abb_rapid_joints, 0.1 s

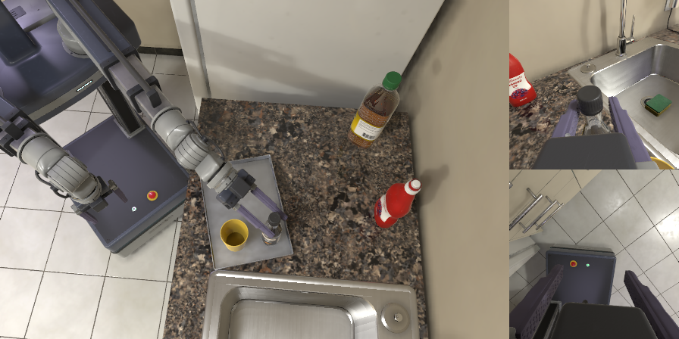R joints -14 10 10 0 -90 14, 458 -69 918, 0 0 -100, 0 -100 0, 80. L joints -1 75 57 -30 -26 33, 798 207 1067, 91 20 -37, 21 -98 0, 37. Torso joints 667. Camera 935 28 1882, -30 26 -92, 65 76 0
T_ROB_R: MoveAbsJ [-14.0,10.0,10.0,0.0,-90.0,14.0], vmax, fine, tool0;
T_ROB_R: g_MoveTo 80.0;
T_ROB_L: MoveAbsJ [-1.1,74.8,57.2,-30.3,-25.6,32.7], vmax, fine, tool0;
T_ROB_L: g_MoveTo 37.4;
Set_torso [666.8];

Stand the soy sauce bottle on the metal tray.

T_ROB_L: g_MoveTo 55.5;
